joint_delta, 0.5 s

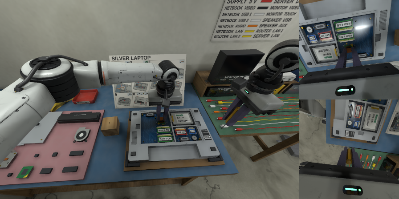R joints 124 65 -123 115 -78 83 132, 400 -316 965, 0 0 -100, 100 6 0, 17. L joints 91 -1 -100 71 -85 81 75, 473 -60 881, 0 0 -100, -6 100 0, 19. Torso joints 359. Base. Head 0 45. Camera 151 0 1331, 71 0 -71, 0 -100 0

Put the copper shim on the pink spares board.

R500499500500500500501483 L532546518564516523515495 B500500500
